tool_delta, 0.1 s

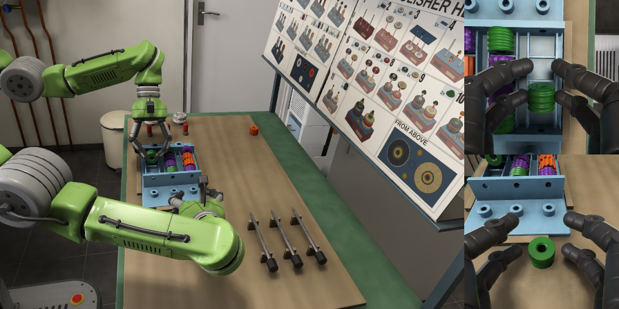R -42 524 593, -22 40 89, 97 0 24, 42, tips 18 -29 147, 18 29 146, -18 29 147, -18 -29 147. L -171 504 749, 11 88 -45, -97 0 -24, 16, tips 18 16 145, 18 -16 144, -18 -21 146, -18 21 146. Base. Camera 582, 5 54 84, 100 -9 0

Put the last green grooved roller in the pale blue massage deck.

R491500506500500500489t500508500i500492500m500491500r500508500 L498500504500500500502t500501500i500499501m500504499r500495499 B500500500
